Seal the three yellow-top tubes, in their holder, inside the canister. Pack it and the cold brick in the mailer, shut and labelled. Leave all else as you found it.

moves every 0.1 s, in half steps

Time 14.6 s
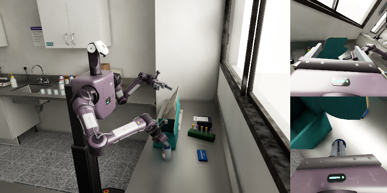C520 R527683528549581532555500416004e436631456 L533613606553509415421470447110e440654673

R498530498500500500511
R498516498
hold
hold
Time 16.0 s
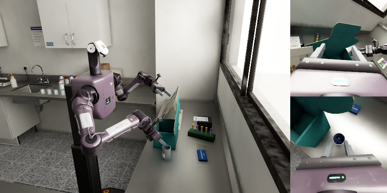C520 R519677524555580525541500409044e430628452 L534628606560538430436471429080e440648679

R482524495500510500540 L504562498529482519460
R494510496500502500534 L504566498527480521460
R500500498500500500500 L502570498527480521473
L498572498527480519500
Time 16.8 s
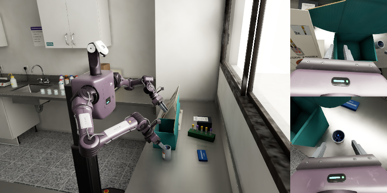C520 R518679523555580523539500408085e428629452 L534658605560574470466490407032e458628688

R498500500 L474560507523482515500e561500473
L474546503517488511500e549508471
L482524503510494505500e529506480
hold
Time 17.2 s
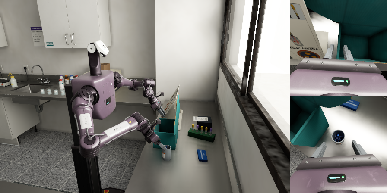C520 R518679523555580523539500408085e428629452 L530668607556582486476500403032e467627684

hold
hold
hold
hold
R500500500 L496498498
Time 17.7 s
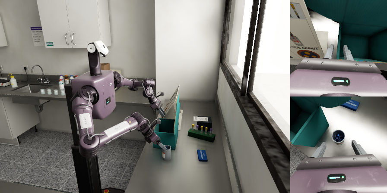C520 R518679523555580523539500408085e428629452 L530668607556582486476500403032e467628684

R500500500
hold
hold
R512520505 L514514495e508498494
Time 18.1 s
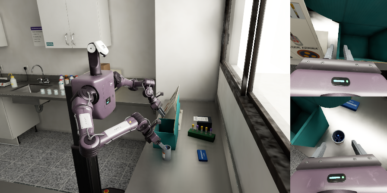C520 R519680524555580523539500408085e428629452 L530668607556582486476500403032e467628684

R529542513 L528530491500500502500e512498493
R535552516 L534538492e508506492
R533548514 L530538492
R523538511 L522536493
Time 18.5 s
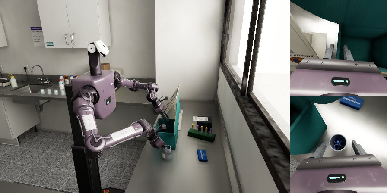C520 R526691527555580523539500408085e432635457 L537677605555583486476500403032e469629683

R514524507 L518530495
R504512504 L508516496
L500504498
hold
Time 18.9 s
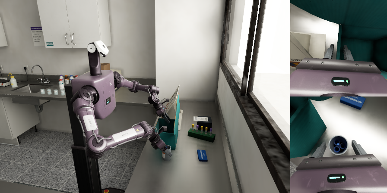C520 R528694528555580523539500408085e434636458 L539680604555582486476500403032e468631682

R498498500500500498460 L498498500500500498477
R500498500500500498460
R498498500500500500460 L498498500500500500500
hold
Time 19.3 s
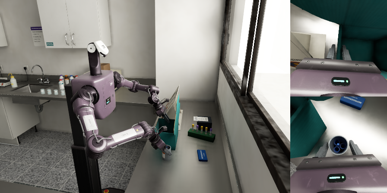C520 R528693528556580523539500408070e434636458 L539680604555582486476500403022e468630682

R498498500500500500460
R498498498500500500460
R498498498500500500490
R498498498500500500490
R498498500500500500490
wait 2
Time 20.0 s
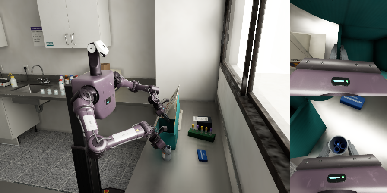C520 R528693528555580523539500408053e434636458 L540680604555582486476500403010e468630682

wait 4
R496498498
hold
R496498500
hold
hold
R496466498
R494434496
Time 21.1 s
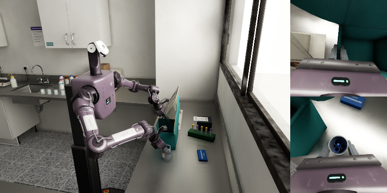C520 R528693528555580523539500408053e434635458 L540680604555582486476500403010e468630682

R477420485500502500500
R457422472500504500500
R442426463
R436430457500502500500
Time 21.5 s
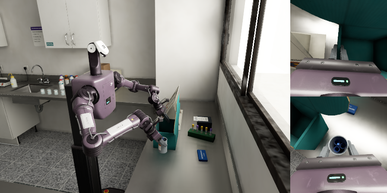C520 R520674523556580522537500407053e430628452 L540680604555582486476500403010e468630682

R432434455500502500500
R432438455500502500500 L496498494
R430442454500502500500 L488498469
R429448452 L481498443
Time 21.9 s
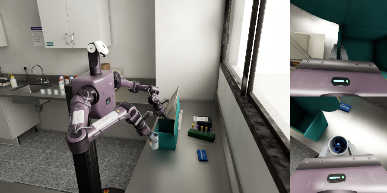C520 R507662514557580521536499407053e416617444 L539680603555582486476500403009e469632680

R438460457 L476498425
R450474464 L474500419500500500497e553528431
R473486479 L474498419e563506431
L474498419e579474434
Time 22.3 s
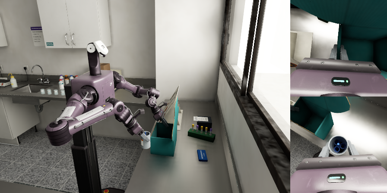C520 R495654505557580521535500407053e401605441 L533680585556582486476500403010e480639666

L476498421e591438437
L478498427e589418433
R496498502 L474498425e580414422
L470498423e566424413
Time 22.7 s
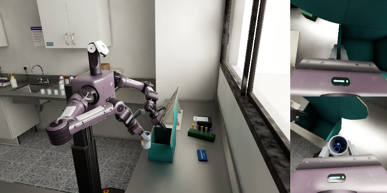C520 R495655505556580521536500407053e401605441 L529680567556582486476500403009e499623650

L470498423e549436403
L474498425e533448402
L476498431e522456413
L479498441500500500519e512462421
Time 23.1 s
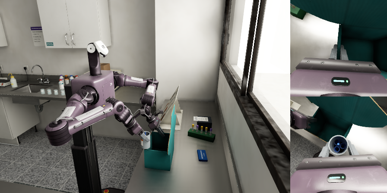C520 R495655505557580521536500407053e401605441 L524680551556582486476500403009e507611629

L486498467e508470454
Le503476482
hold
hold
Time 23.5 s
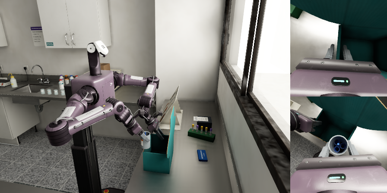C520 R495655505557580521536500407053e401605441 L522680546556582487476500403028e508606622

hold
hold
hold
hold
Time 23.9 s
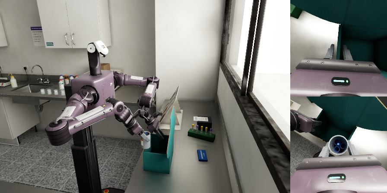C520 R495655505557580521536500407053e401605441 L522680546556582487476500403028e508606622

hold
R498498506 L498498506
hold
L498498504
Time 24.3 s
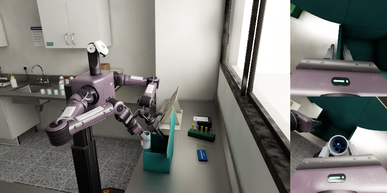C520 R495655506557580521536500407053e402605441 L522680546555582486476500403028e508606623

hold
hold
R514492529500498500500 L486466505e504462492
R529484561500496500500 L477434513e503416490
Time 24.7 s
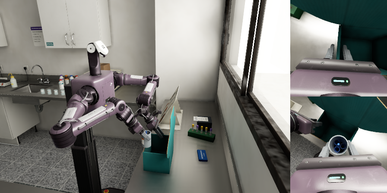C520 R497654509556580522537500407053e405608441 L520675547556582486476500403028e508602622

R536480580500494500500 L484426539498498502500e499392518
R539480592500494500500e632522531 L495434568498494504500e489392551
R535482600500494500500e626486534 L509456594500490506500e482408573
R533482600498494498500e614464538 L519474605500488506500e472420586
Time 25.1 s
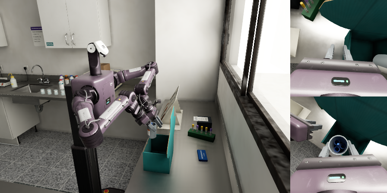C520 R505650526555580525540500408053e433613448 L520664559554583488480499402028e506580631

R527494601500492500500e602460545 L522492609502488506500e468440588
R523500599500494500500e593452549 L521502607502490506500e465472594
R521510597502494500500e585450556 L517506607502490504500e465500602
R521520595500494498500e575466562 L513508607502490504500e459518606
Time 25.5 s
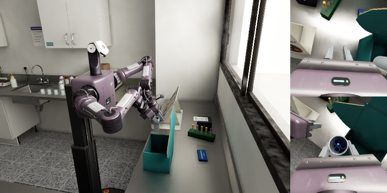C520 R512652550554580527545500411053e454603459 L526665586551586494489500401028e499573653

R517532591500496498500e565496567 L511508608502490504500e451526605
R513542589502496500500e558518567 L508508610502488504500e441530603
R510552584502496500500 L504504610502490502500e425536604
R508560576500496500500 L500502608500490500500
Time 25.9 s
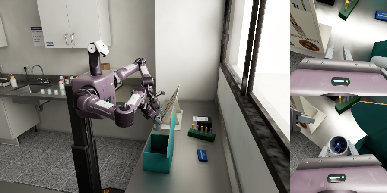C520 R515662570553580529548500412053e468604474 L528666610550587498496500400028e485579677

R506566570500496498500e525556557 L495502604500490498500
R505570566502496500500 L493504604500490498500
R503574562502496500500 L493504604502490494500
R505572558 L495506604501488490500e372578549
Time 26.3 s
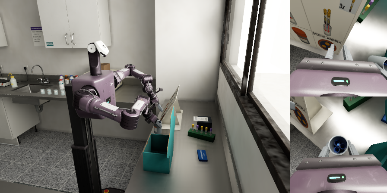C520 R517678585552580530550500414053e472615487 L527667633553585501504499400028e459595695

R502564548 L497508590501490490500
R500548536502498500500 L498510570502492492500
R499526518 L500504536502496494500
hold
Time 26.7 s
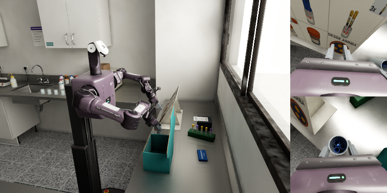C520 R518687592552579531551500414053e473620494 L527669646557582505508500400028e440605699

hold
L498498496
hold
hold
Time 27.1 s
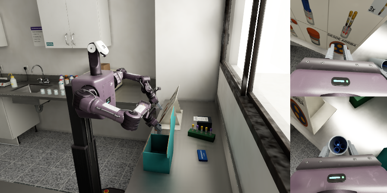C520 R518687591552579531551500414053e473620494 L527669645557582505508500400028e439605699

L496498498
R496496498 L496498494
hold
hold
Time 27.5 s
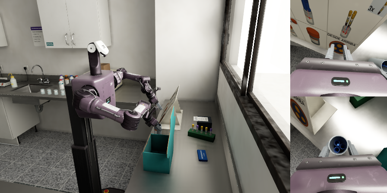C520 R518687591552579531551500414053e473620494 L527669645557582505508500400028e440605699

hold
R496498498
R496506498
R498518496
R498526496
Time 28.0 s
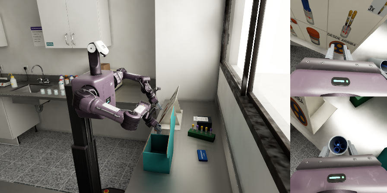C520 R518689591552579531551500414053e473620494 L527669645557582505508500400028e440605699

R498526496
R498520496498500498522
hold
R498500500500500500500
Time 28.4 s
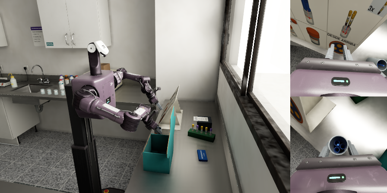C520 R518693591553579530551499414053e473622494 L527669645557582505508500400028e440605699

hold
hold
hold
hold
hold
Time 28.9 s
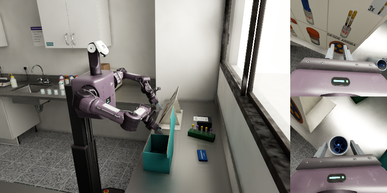C520 R518694591552580530551499414075e473622494 L527669645557582505508500400028e440605699

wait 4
R498500496
hold
R498498496
hold
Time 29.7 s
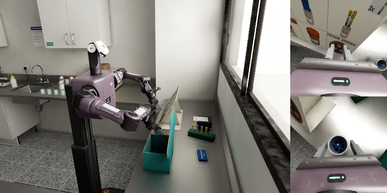C520 R518694590552580530551499414075e473622494 L527669645557582505508500400028e440605699

hold
R488468493 L495496528500494498500
R477436483 L493496560498486498500
R468418470 L488496581498480500500
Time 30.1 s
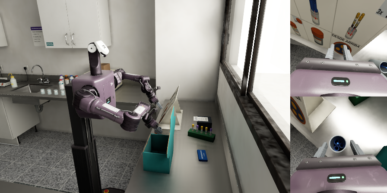C520 R516687589552579531551499414075e473620491 L527669651557582507513499401028e433607699

R466418456502498500500 L491496591500478500500e448524495
R473428433 L495496594502478500500e456520494
R478440417 L497498592502476500500e466514496
R479446409 L495498594502476500500e472510493
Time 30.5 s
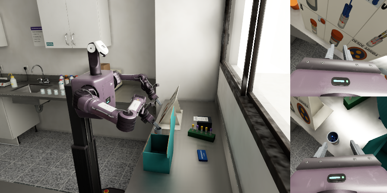C520 R510671576552579532552500414075e468613478 L526669672555582517530499405028e423611698

R477448409 L495496592500478500500e478510493
R475448411 L494496576500482500500e486504497
R476448413498502500500 L493496556502486500500e496500498
R480454425 L496496530502492500500
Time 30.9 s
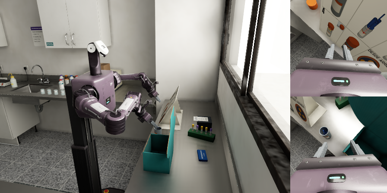C520 R505660557553579531551500414075e457606461 L525669689552582524543500410028e418613696

R485466441 L498498508500496500500
R490482466
L498498498
hold
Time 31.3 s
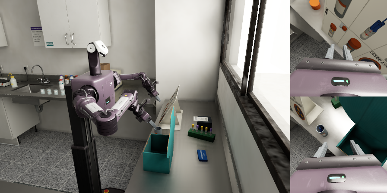C520 R504655549552579531551500414075e450603456 L525668690551582525544500410028e419613696

hold
hold
R496498496
L498496496
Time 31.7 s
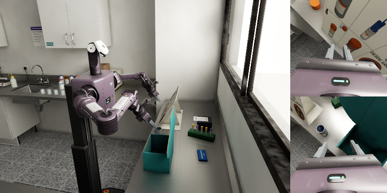C520 R504655549552579531551500414075e450603456 L525668690551582525544500410028e418613696

L498496494
L498498496
hold
hold
hold
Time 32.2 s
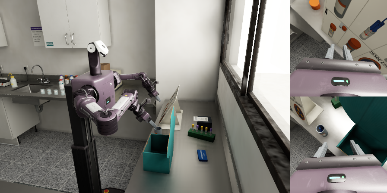C520 R504655549552579531551500414075e450603456 L525668690551582525544500410028e419613696

B500502500
B501508500
B503518500
B504528500
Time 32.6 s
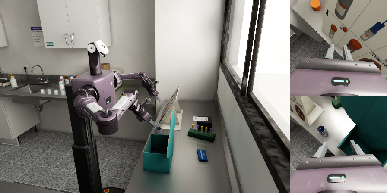C520 R504655550553579531551500414075e452603459 L526668691551582525544500410028e420613700

B505536501
B506543501
B507548501
B508552501
